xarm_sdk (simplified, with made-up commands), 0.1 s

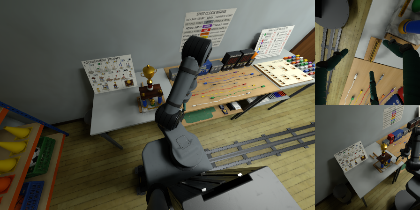R 416 -153 834, 13 1 -99, 47 88 7, 121. Base. Head -17 56. Camera 9 149 1564, 53 -16 -83, -29 -96 0
arm.set_servo_cartesian([416.1, -153.2, 833.9, 176.1, 6.1, 151.3])
arm.set_gripper_position(801)
base.move(0.0, 0.0, 0.0)
head.move(-17.0, 56.2)

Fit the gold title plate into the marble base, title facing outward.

arm.set_servo_cartesian([416.0, -153.8, 828.5, 176.4, 6.5, 151.2])
base.move(0.0, 0.1, 0.0)
